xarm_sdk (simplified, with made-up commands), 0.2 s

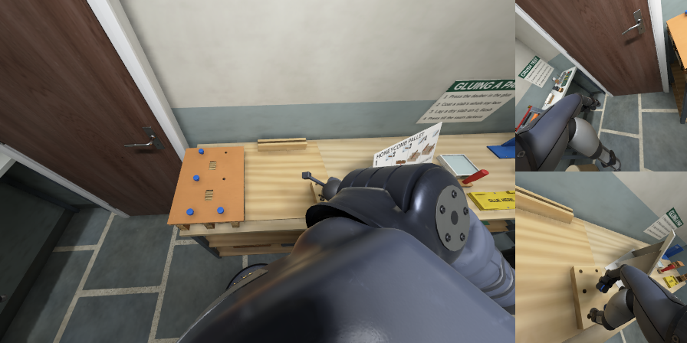R 197 -471 115, 0 0 -100, 26 -97 0, 37, tips 15 21 124, 24 73 125, 6 73 125, -9 40 66, -21 39 60. L 379 420 299, 0 0 -100, -100 0 0, 96, tips 15 12 123, 21 -106 124, 4 -106 125, -13 -107 122, -28 -104 102. Base. Head -38 55. Camera 107 -44 766, 45 -35 -82, -61 -79 0
right.set_servo_cartesian([197.3, -471.3, 115.4, -179.9, 0.1, 15.0])
right.set_gripper_position(324)
right.move_thumb(14.9, 21.3, 124.0)
right.move_index(23.7, 72.7, 125.0)
right.move_middle(6.2, 73.0, 125.0)
right.move_ring(-9.5, 40.2, 66.1)
right.move_little(-21.0, 38.7, 59.6)
left.set_servo_cartesian([379.5, 419.8, 299.0, 180.0, 0.0, -90.0])
left.set_gripper_position(850)
left.move_thumb(15.1, 12.0, 123.1)
left.move_index(21.1, -105.7, 124.2)
left.move_middle(4.0, -106.2, 125.3)
left.move_ring(-12.5, -106.9, 121.5)
left.move_little(-28.1, -104.4, 102.2)
base.move(0.0, 0.0, 0.0)
head.move(-37.5, 55.4)

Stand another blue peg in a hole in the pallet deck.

right.set_servo_cartesian([159.0, -494.8, 110.3, -179.9, 0.1, 9.5])
right.move_thumb(15.0, 21.5, 123.9)
right.move_index(23.7, 72.6, 125.0)
right.move_middle(6.2, 73.4, 124.9)
right.move_ring(-9.5, 40.3, 66.1)
right.move_little(-20.8, 38.7, 59.7)
left.set_servo_cartesian([379.6, 419.9, 298.9, 180.0, 0.0, -90.0])
